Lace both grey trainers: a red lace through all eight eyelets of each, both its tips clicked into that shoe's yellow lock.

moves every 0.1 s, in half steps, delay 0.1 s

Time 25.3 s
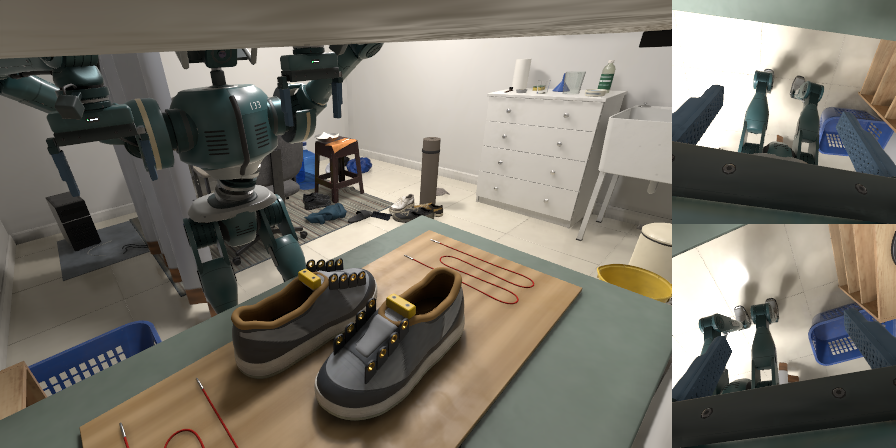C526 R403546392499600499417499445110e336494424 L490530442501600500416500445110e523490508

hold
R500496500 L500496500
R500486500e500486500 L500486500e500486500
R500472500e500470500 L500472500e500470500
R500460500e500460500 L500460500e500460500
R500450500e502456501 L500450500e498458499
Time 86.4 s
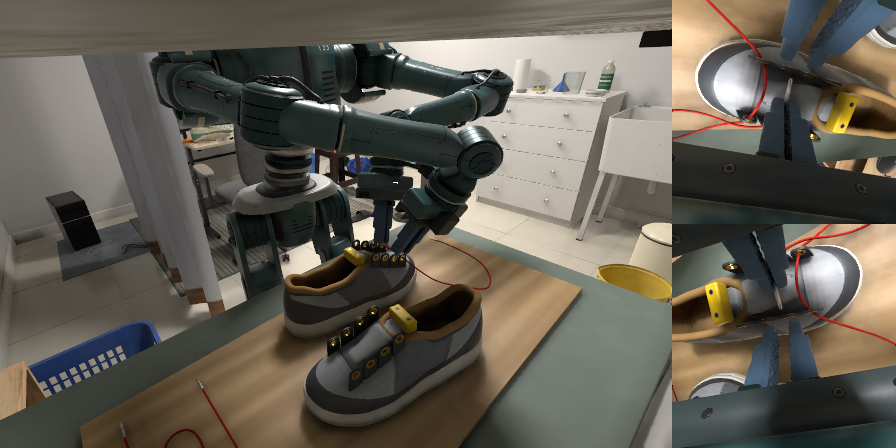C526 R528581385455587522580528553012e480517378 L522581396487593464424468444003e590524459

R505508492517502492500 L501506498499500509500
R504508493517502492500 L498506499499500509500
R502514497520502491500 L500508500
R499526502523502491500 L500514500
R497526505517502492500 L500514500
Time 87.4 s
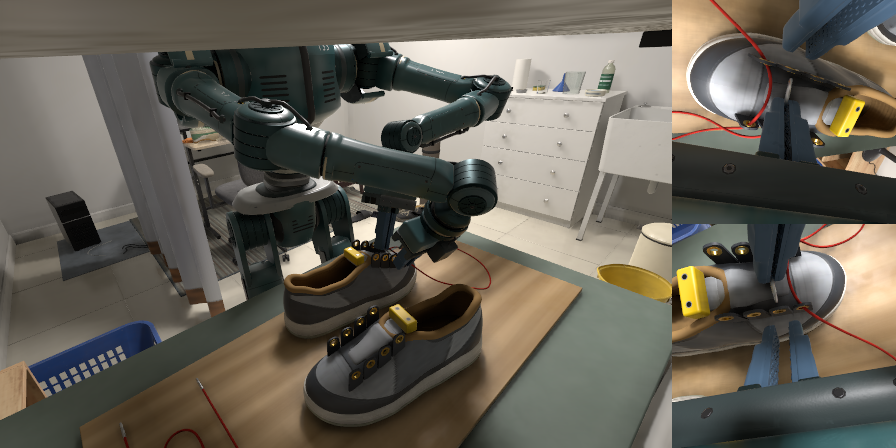C526 R529587384466583544584505555012e476524376 L522585396479591464427461443003e591527463

R497506505 L508504491
R495504504 L511504483
R495504504 L513504480
R497504505 L512504482
R498504503 L508502488
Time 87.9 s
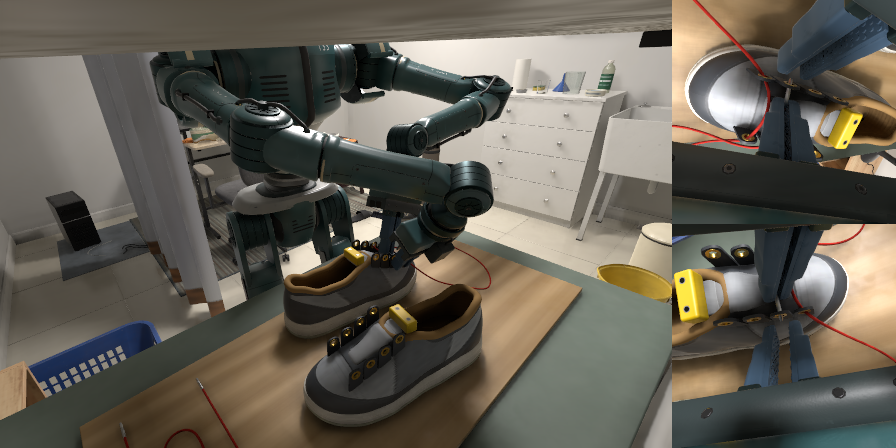C526 R528588385466583544584505555012e475525375 L524586392478591464428460444003e591527463

hold
hold
R500500500500498500488
hold
hold
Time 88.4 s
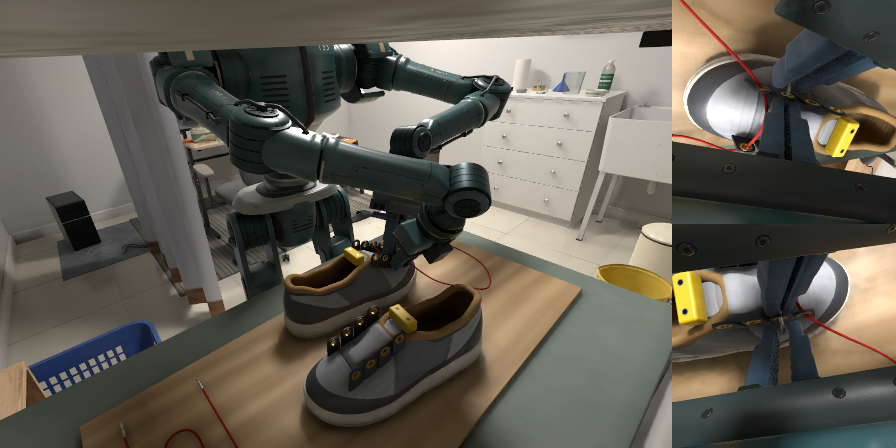C526 R528589386466583544583505555010e475525375 L525586391478591463428460444003e591527462

hold
hold
hold
L500500500500500500510
hold
hold
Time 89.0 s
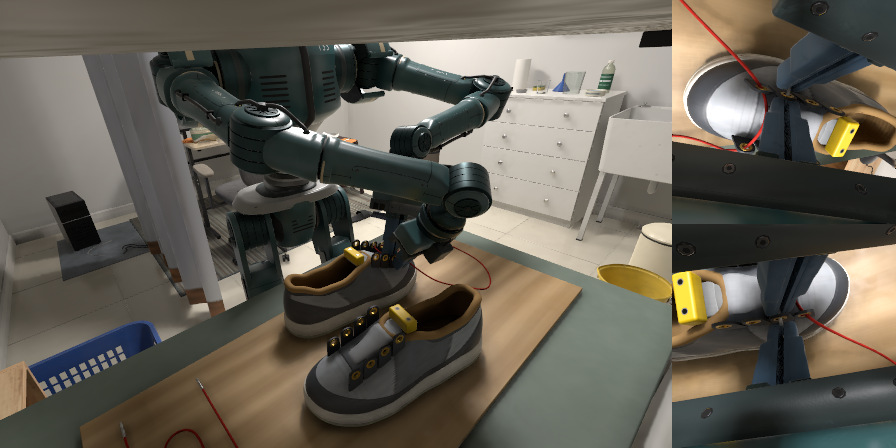C526 R528589386466583543583505555003e475525375 L525586391478590463428460444007e591527462

hold
R502502497 L499494502
R508504491 L497484505
R512504486 L497478505
R514504483 L498476503
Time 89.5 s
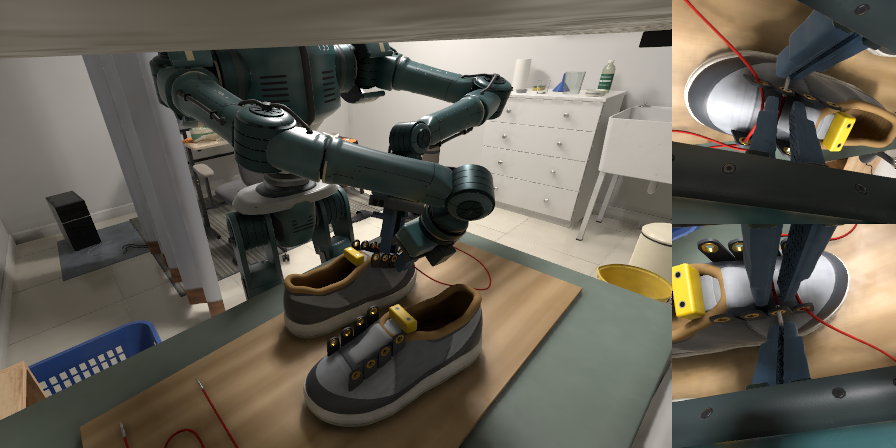C526 R529589384466583544583505555003e476525377 L524584392478590463428460444013e591526463

R514504478498500499500 L499480502
R516502475 L500486500
R514498478499500497500 L501490498498500499507
R509494489499500494500 L503492495496500495500
R505488492498500489500 L507496490494500491500
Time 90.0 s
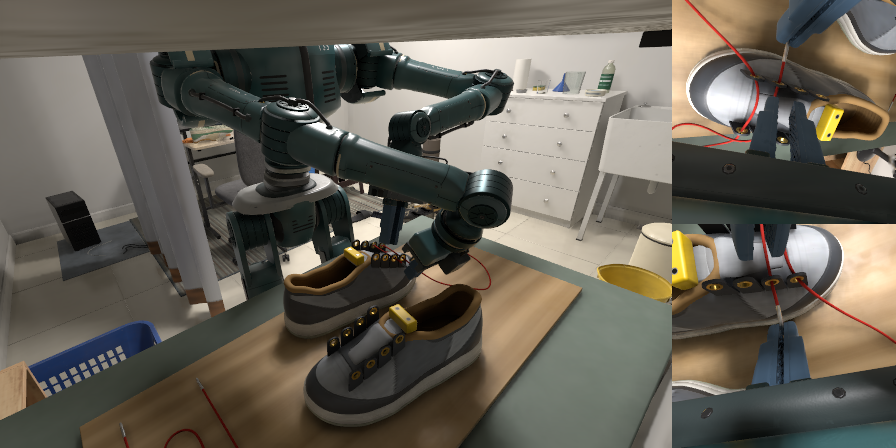C526 R533589379467584543583504555003e484525385 L525580392479590462427460444017e592524463

R504482493496502481500 L508498484492500487500
R502474497496502473500 L513498480488500485500
R502466501495502468500 L515498477486500481500
R502468501496502473500 L512498482488498482500
L507498490
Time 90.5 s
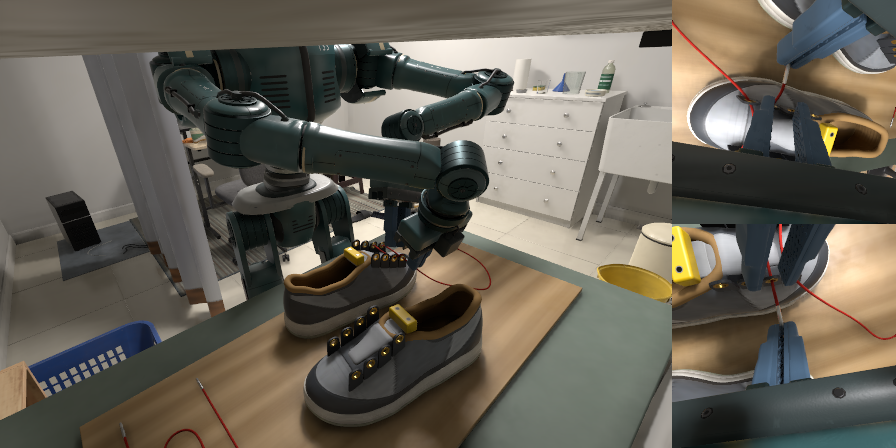C526 R534582378489592539583487555003e466520368 L528579386493588452422465448020e590523459

L504500498498500499500
hold
hold
hold
hold
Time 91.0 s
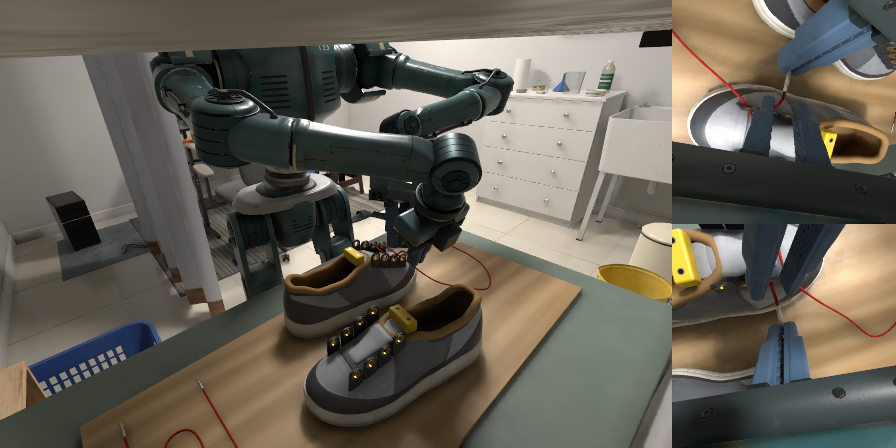C526 R534582378490592539583486555003e466520368 L528579386494587451422465448020e590523459

hold
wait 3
L504506493500500500492
L510510488
L510508485
L508506488
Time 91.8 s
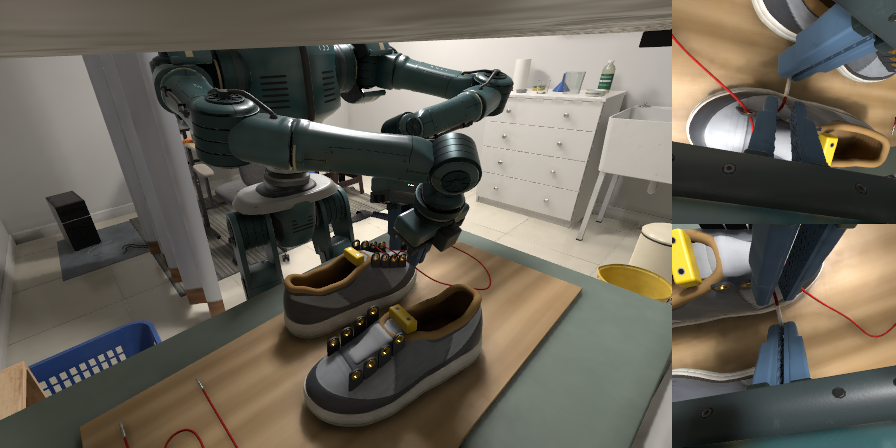C526 R534582378490592539583486555003e466520368 L529580385493587452422465448012e590524459

hold
L501500498
L501500498500500500488
hold
hold
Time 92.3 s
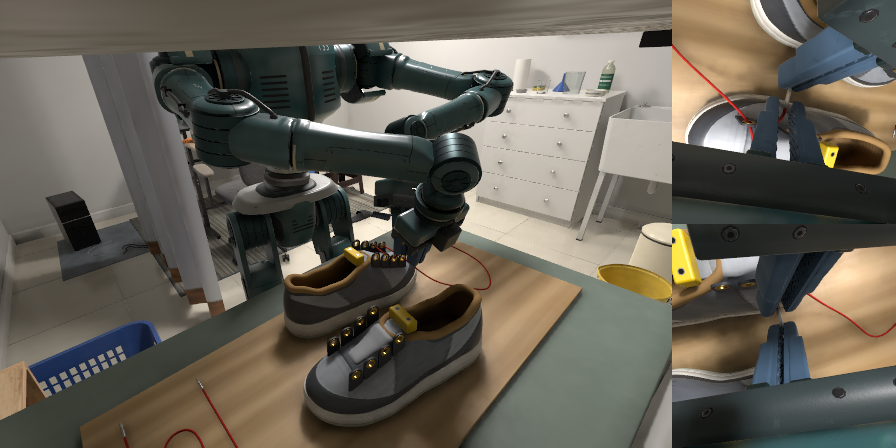C526 R534582378490592539583486555003e466520368 L530581383494587452422465448012e590524459

hold
hold
hold
hold
hold
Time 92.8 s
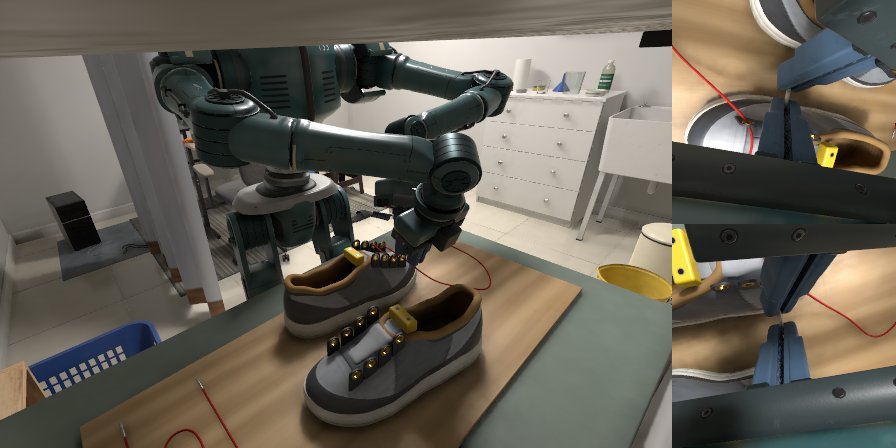C526 R534582378490592539583486555003e466520368 L530581383493587452422465448003e590524459

hold
hold
R500500500500500500510
R500500500500500500509
hold
hold
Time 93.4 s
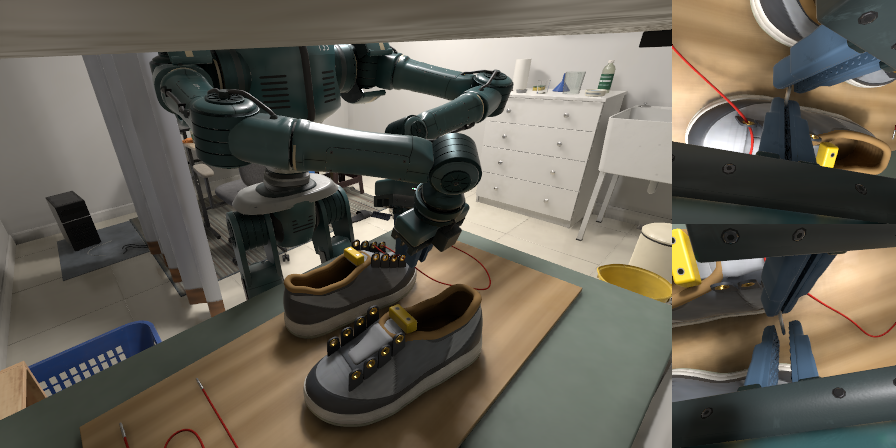C526 R534582378490592539583486555012e466520368 L530581383494587452422465448003e590524459

R503500495 L498498503
R508500488 L494498506
R509498487 L498498506
R505494484 L506498509
R499492483 L517494511
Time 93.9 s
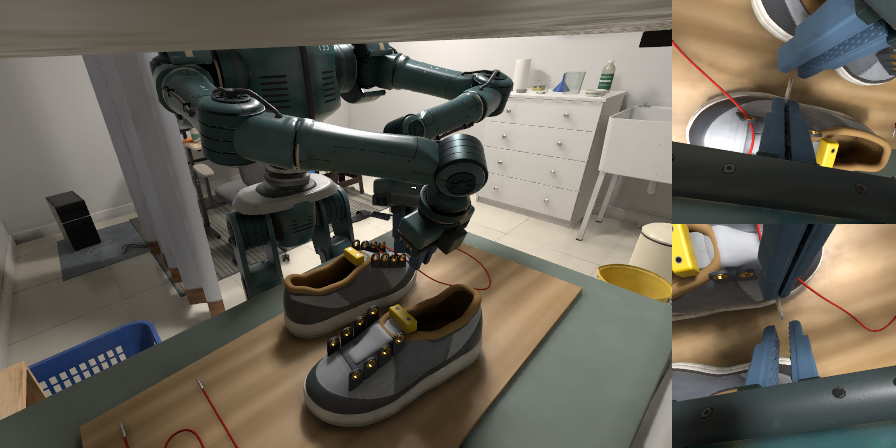C526 R535582375489591539583486555012e468520369 L530580384494587452422465448003e590524459

R495494482499500497500 L524490511
R490494482502500497500 L528488511
R484494480502500497500 L535486513
R480494480502500497500 L539484514503500499500
R479492481 L540484512503496499500
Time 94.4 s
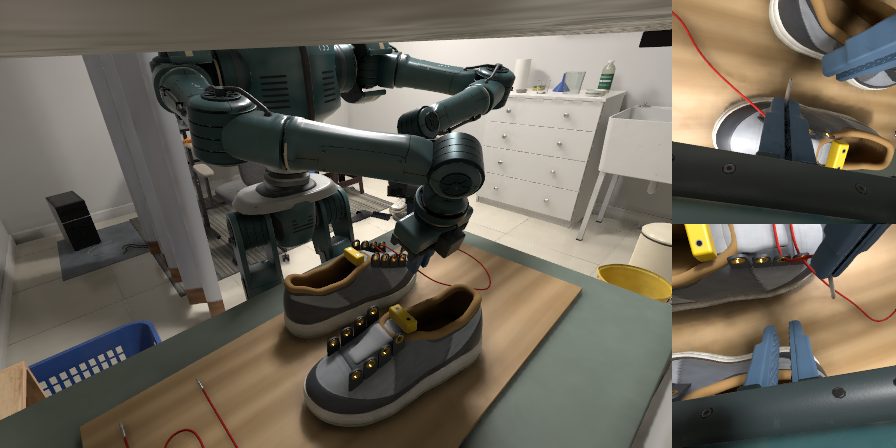C526 R532580370492591540582484555012e465519367 L538577387494587452422466448003e594521466

R475490486498498496500 L539486509504492501500
R470484495489492491500 L538486511506490502500
R463480502484484485500 L541486510506486502500
R460476510480478480500 L541486510506482502500
R461478515482470481500 L541484507509478501500
